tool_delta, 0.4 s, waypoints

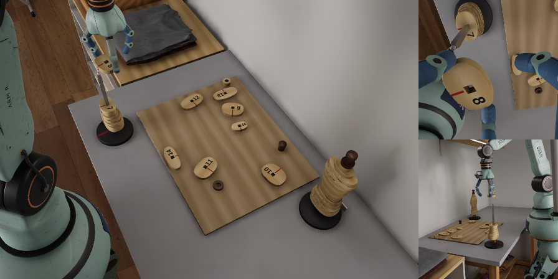R -237 643 757, -1 100 -1, 97 1 -23, 73, tips 0 -45 146, 34 20 146, -41 24 146. Base. Camera 961, 2 80 60, 100 -2 0

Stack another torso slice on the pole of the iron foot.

R493473491500499521486t500505500i500500500m506493499 B500500500
